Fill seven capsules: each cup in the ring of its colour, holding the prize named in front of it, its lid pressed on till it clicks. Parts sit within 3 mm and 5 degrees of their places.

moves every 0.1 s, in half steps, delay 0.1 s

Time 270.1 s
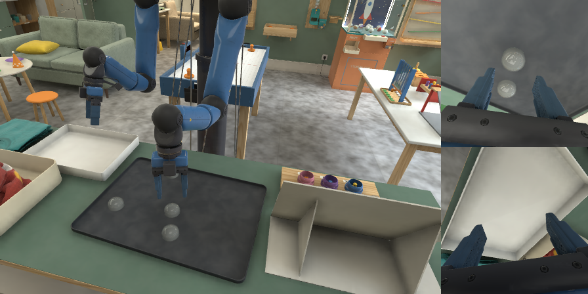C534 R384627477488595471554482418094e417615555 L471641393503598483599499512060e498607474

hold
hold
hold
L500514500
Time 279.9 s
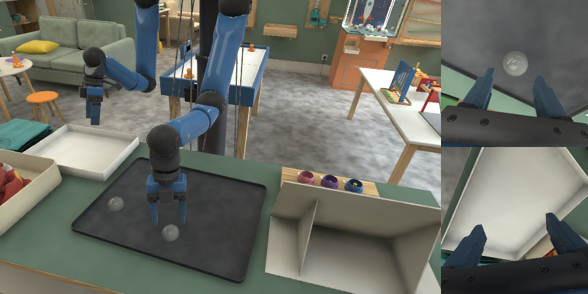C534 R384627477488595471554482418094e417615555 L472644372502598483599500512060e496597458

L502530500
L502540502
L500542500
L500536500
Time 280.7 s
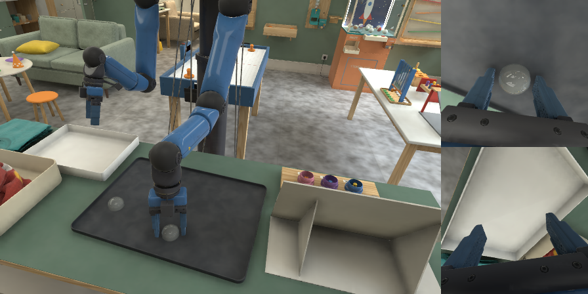C534 R384627477488595471554482418094e417615555 L473655372502598483599500512060e496597459

hold
hold
hold
hold
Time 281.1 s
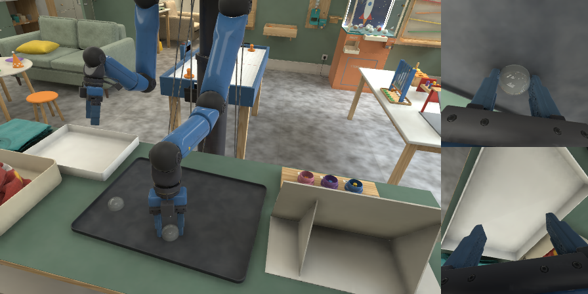C534 R384627477488595471554482418094e417615555 L473656373502598483599500512047e496597459

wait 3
L502476500
L508450502
L526428507
L547420515
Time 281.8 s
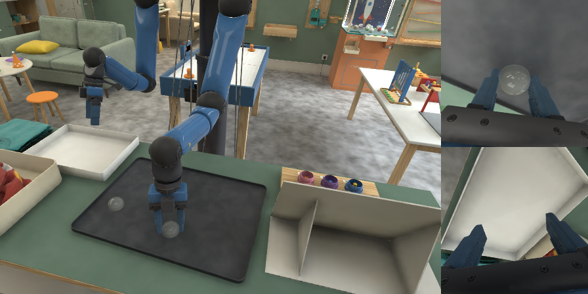C534 R384627477488595471554482418094e417615555 L473650373502598482599500512047e497598459

L571430522
L589450529502500500500
L601466530
L604478532
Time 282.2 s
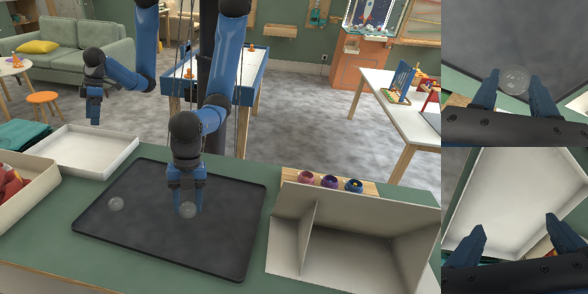C534 R384627477488595471554482418094e417615555 L487636377502598482599500512047e503601462

L604488534
L604494534
L606498532
L606500532
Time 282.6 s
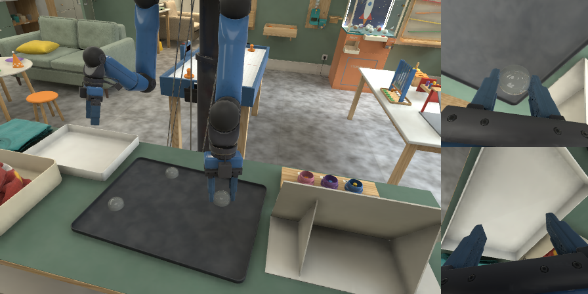C534 R384627477488595471554482418094e417615555 L510632384502598483599500512047e512605468

L606500534
L604500534
L604500532
L604500532
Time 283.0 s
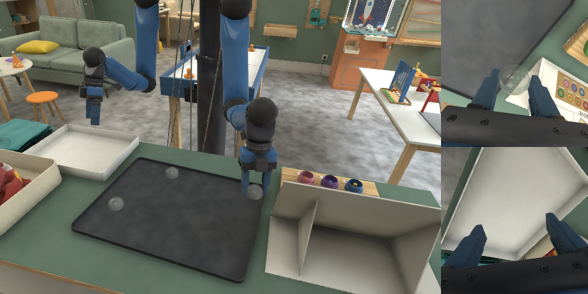C534 R384627477488595471554482418094e417615555 L533632392502598483599500512047e520608474

L604500532
L604500534
L604500534
L604500532
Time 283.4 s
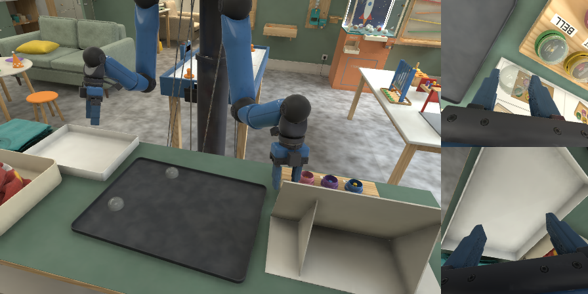C534 R384627477488595471554482418094e417615555 L556632399502598483599501512047e528608476

L602498532
L602498532
L604500532
L606500532
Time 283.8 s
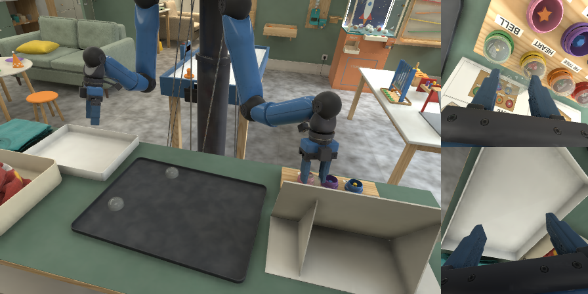C534 R384627477488595471554482418094e417615555 L579632406501599483599501512047e537607477

L604502534
L602502534
L600504532
L595506529
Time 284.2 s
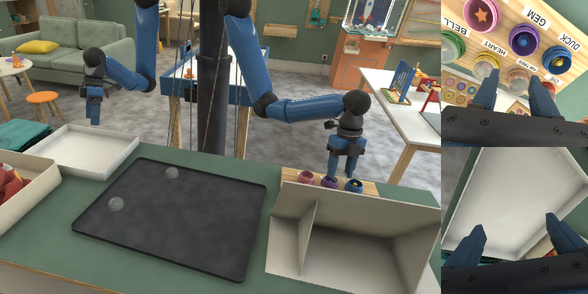C534 R384627477488595471554482418094e417615555 L602633414501599483599501512047e548603477

L571510522
L545512515
L522508507
hold
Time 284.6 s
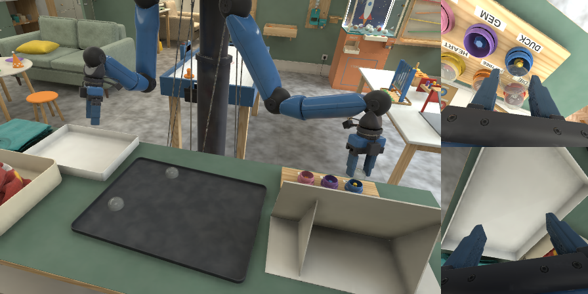C534 R384627477488595471554482418094e417615555 L618635419502599483599500512047e557598477

L500498500
hold
L500502500
L500514500
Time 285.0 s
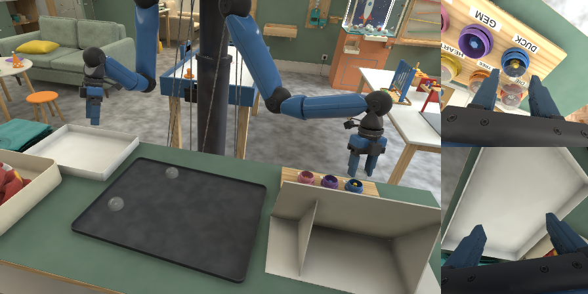C534 R384627477488595471554482418094e417615555 L619635419502599483599500512047e557598477

L498528498
L498532498
L500530500
L500524502
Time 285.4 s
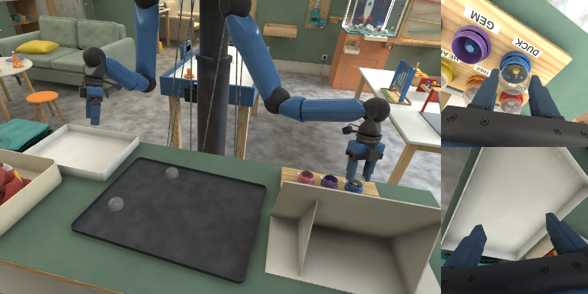C534 R384627477488595471554482418094e417615555 L619641419502599483599500512047e556599478

L500520502
L500520500
L500522500
L500522500
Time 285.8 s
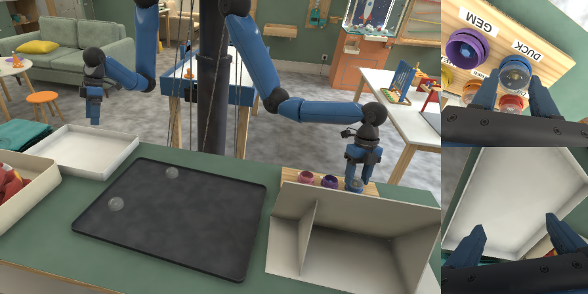C534 R383627477488595471554482418094e417615555 L619644419503598482599500512047e556599478

hold
hold
L500512502
L500502502502500502510
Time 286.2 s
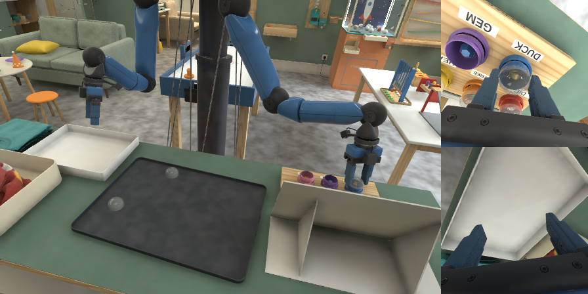C534 R383627477488595471554482418094e417615555 L619644419503598482599500512047e556599478

L500500502
L500500502
hold
hold
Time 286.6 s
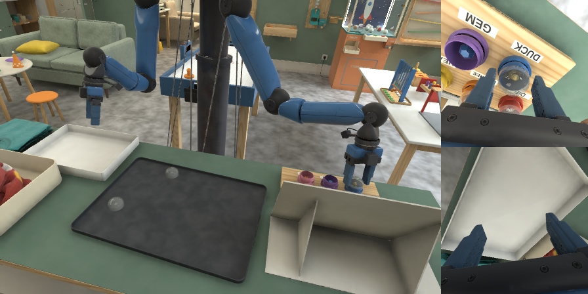C534 R384627477488595471554482418094e417615555 L619644419502598483599500512057e556599478

hold
hold
hold
L500476500
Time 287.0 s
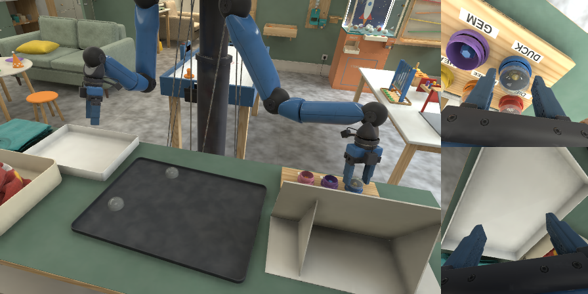C534 R384627477488595471554482418094e417615555 L619644419502599483599500512057e556599478

L496452502
L472444504498500498500
L442448507496500496503
L417462511496500496500
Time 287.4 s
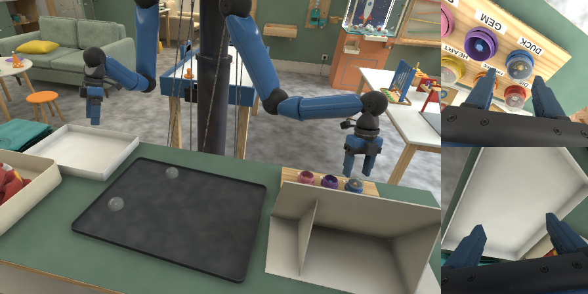C534 R384627477488595471554482418094e417615555 L615634420503598482599499512057e555600479

L401476513496500498500
L393486514494500498500
L393492514492500496500
L393498514494500496500
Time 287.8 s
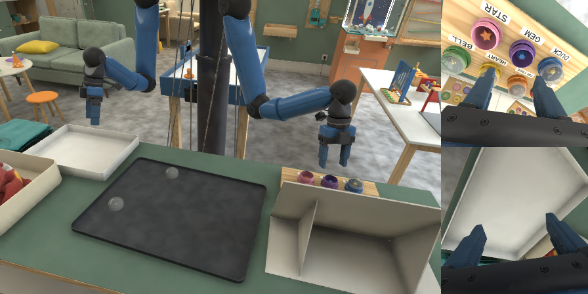C534 R384627477488595471554482418094e417615555 L593629422507597477599496512060e542608485

L393500514496500498500
L393500514496502502500
L393502514496502502500
L393502514496500502500
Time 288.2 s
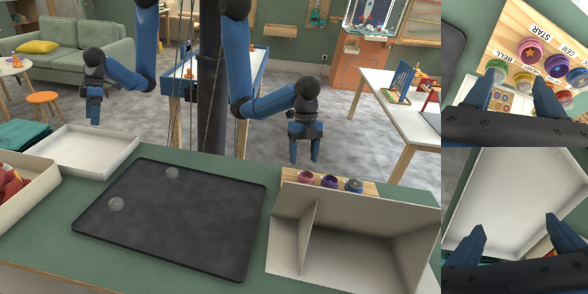C534 R384627477488595471554482418094e417615555 L570628425508596474599495512060e527614494

L393502514496500504500
L393502514496500504500
L393500514498500504500
L393500514500502506500
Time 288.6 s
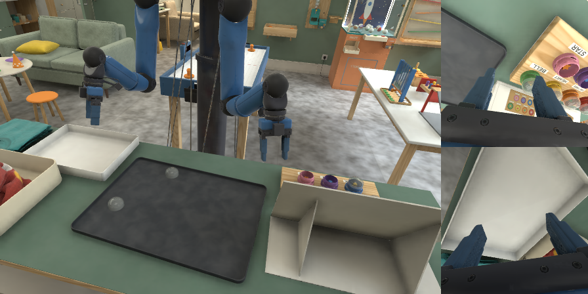C534 R384627477488595471554482418094e417615555 L547629428508595471599496513060e517616505

L395502514500502506500
L393502514500500506500
L393500514500500506500
L393500514500502506500
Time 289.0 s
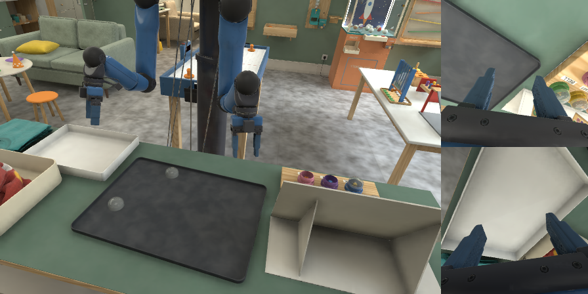C534 R384627477488595471554482418094e417615555 L524629431504595470599499512060e514617514

L393502514500502508500
L393502514500500508500
L393504514502500506500
L393506512502502506500
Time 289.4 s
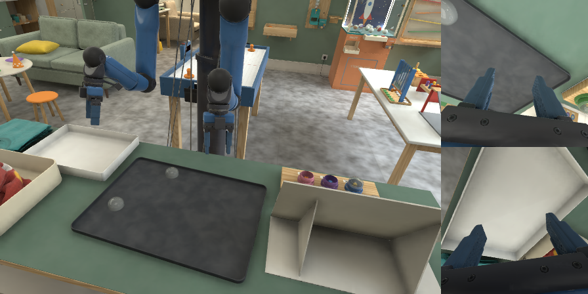C534 R384627477488595471554482418094e417615555 L501629434501595470599503512060e515616517

L393510512502502506500
L395518512504500506500
L397526512506500504500
L407542513510500501500
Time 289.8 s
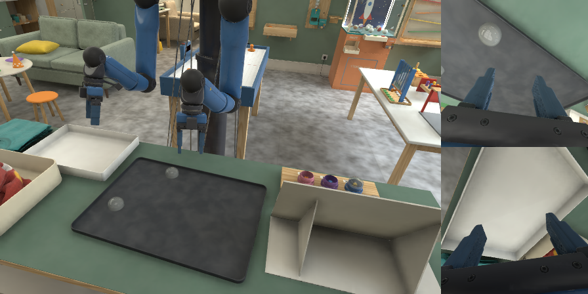C534 R384627477488595471554482418094e417615555 L478632436498596472599506512060e514617512

L423554510512500499500
L452552505512502495500
L478542503512502493500
L492524502508500496500
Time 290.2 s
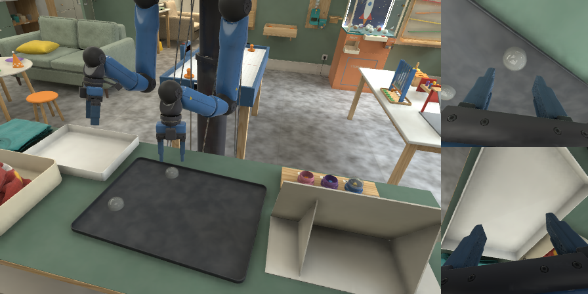C534 R384627477488595471554482418094e417615555 L464642438501598480599501512060e510616507

L498508502504500500500
hold
hold
L500514500
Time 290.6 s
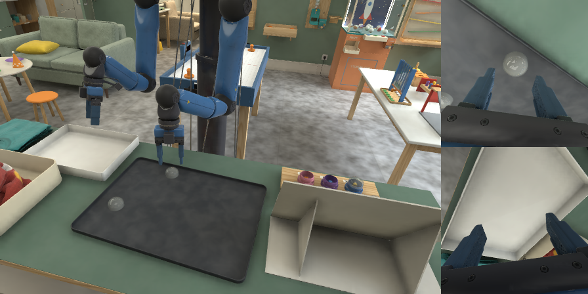C534 R384627477488595471554482418094e417615555 L464644438502599483599500512060e509616506

L502528500
L502538500
L500544500
L500536500
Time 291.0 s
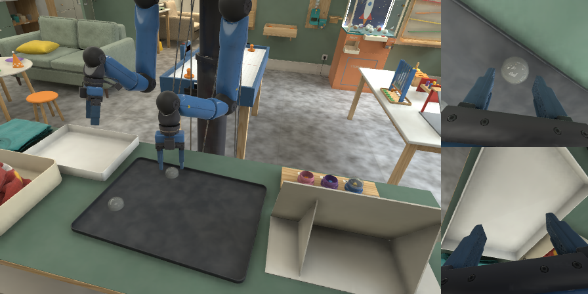C534 R384627477488595471554482418094e417615555 L464651438502599483599500512060e510616507

L500524500
L500512500
hold
hold
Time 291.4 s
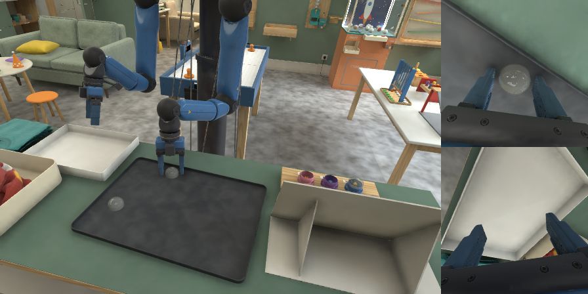C534 R384627477488595471554482418094e417615555 L464656438502599483599500512060e511616508

L500500502500500500475
hold
hold
hold
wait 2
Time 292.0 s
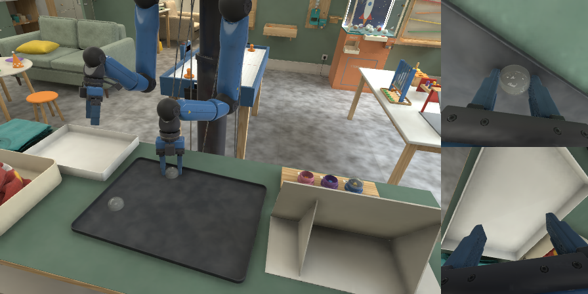C534 R384627477488595471554482418094e417615555 L464656438502599483599500512047e511617509

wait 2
L502476500
L508450498
L524432495494500504500
L544424494490500505500
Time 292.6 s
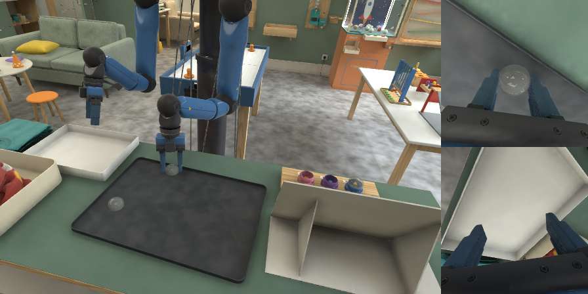C534 R384627477488595471554482418094e417615555 L464650438502598483599500512046e511616508

L570432494490500503500
L589446491
L599464489496498498500
L603478488
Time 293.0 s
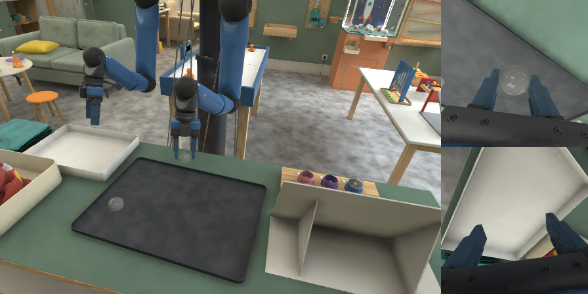C534 R384627477488595471554482418094e417615555 L478636437498597477599505511046e514617512

L605488486498500496500
L607494488500500494500
L607496488
L607498488498500496500
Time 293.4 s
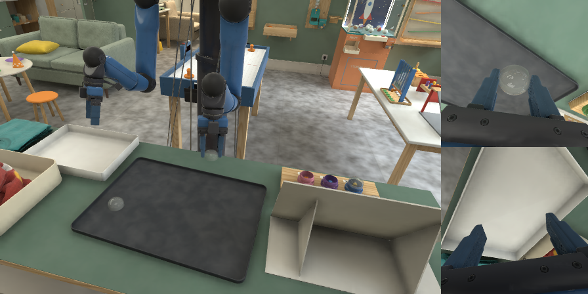C534 R384627477488595471554482418094e417615555 L501632434500597476599503512046e515617516

L609502486498500494500
L607502488500498494500
L607500488
L607500486500500496500
